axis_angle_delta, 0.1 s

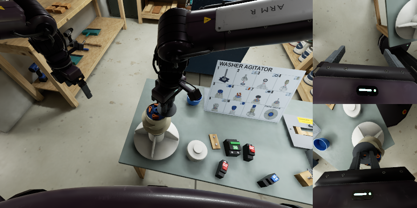R 425 -20 1036, 0 0 -100, -77 63 0, 24. L 502 340 1022, 0 0 -100, -50 -87 0, 110. Base. Camera 129 5 1463, 58 3 -81, 5 -100 0

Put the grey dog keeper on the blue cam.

right position: 0.1 0.6 -0.1; gripper: 0.0
left position: 0.0 0.0 0.0; rotation: 0.96 0.15 -0.22 0.1
base: 0.0 0.0 0.0
